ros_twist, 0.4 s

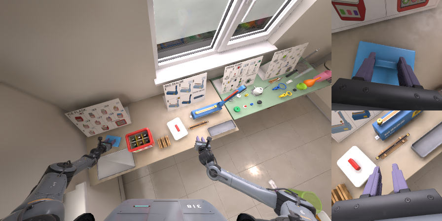R 323 -261 207, 63 -11 -77, -17 -99 0, 26. L 327 493 37, 56 -9 -82, -15 -99 0, 50. Base. Head 0 69. Camera 216 0 1073, 36 0 -93, 0 -100 0

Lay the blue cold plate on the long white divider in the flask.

right_twist: {linear: {x: 0.000, y: 0.000, z: 0.000}, angular: {x: 0.00, y: 0.00, z: 0.00}}
right_gripper: {position: 0.026}
left_twist: {linear: {x: -0.003, y: -0.050, z: 0.150}, angular: {x: -0.01, y: -0.01, z: 0.08}}
left_gripper: {position: 0.040}
cmd_vel: {linear: {x: 0.000, y: 0.000}, angular: {z: 0.000}}
head: {pan: 0.00, tilt: 0.00}
